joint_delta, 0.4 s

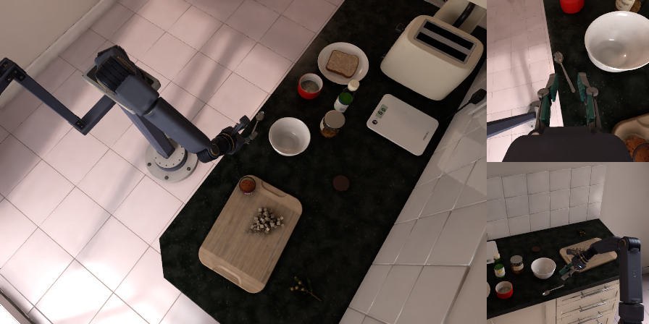R joints 25 43 22 96 43 56 65, 573 93 97, 6 76 -65, 98 -17 -10, 35. Camera 821 -250 1029, -20 25 -95, 81 58 -2

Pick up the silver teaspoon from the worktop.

R493593527397448614415500
